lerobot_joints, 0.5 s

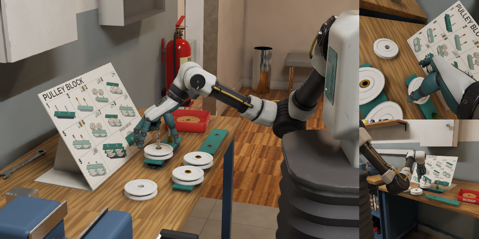R joints 13 33 111 40 -82 -5, 485 -336 940, 0 -1 -100, 95 31 0, 96, tips 15 -10 124, 24 103 125, 6 104 125, -10 40 66, -22 39 60. Torso joints 388. Base. Camera 297 1030 1485, 9 -94 -33, -100 -9 0
{"j1.pos": 12.8, "j2.pos": 32.9, "j3.pos": 110.7, "j4.pos": 40.4, "j5.pos": -82.0, "j6.pos": -5.3, "grip.pos": 100, "thumb_x.pos": 15.2, "thumb_y.pos": -9.7, "thumb_z.pos": 123.8, "index_x.pos": 24.0, "index_y.pos": 103.4, "index_z.pos": 125.0, "middle_x.pos": 6.1, "middle_y.pos": 103.8, "middle_z.pos": 125.5, "ring_x.pos": -9.9, "ring_y.pos": 40.1, "ring_z.pos": 66.2, "little_x.pos": -21.5, "little_y.pos": 38.9, "little_z.pos": 59.6, "t1.pos": 387.8, "forward.pos": 0.0, "left.pos": 0.0, "turn_left.pos": 0.0}

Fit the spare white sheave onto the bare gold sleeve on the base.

{"j1.pos": 21.6, "j2.pos": 10.1, "j3.pos": 107.9, "j4.pos": 30.9, "j5.pos": -95.7, "j6.pos": -25.7, "grip.pos": 100, "thumb_x.pos": 15.4, "thumb_y.pos": -9.8, "thumb_z.pos": 124.0, "index_x.pos": 24.0, "index_y.pos": 103.8, "index_z.pos": 125.1, "middle_x.pos": 6.0, "middle_y.pos": 104.1, "middle_z.pos": 125.4, "ring_x.pos": -10.0, "ring_y.pos": 40.1, "ring_z.pos": 65.9, "little_x.pos": -21.1, "little_y.pos": 39.4, "little_z.pos": 59.2, "t1.pos": 387.8, "forward.pos": 0.2, "left.pos": -0.2, "turn_left.pos": 0.0}
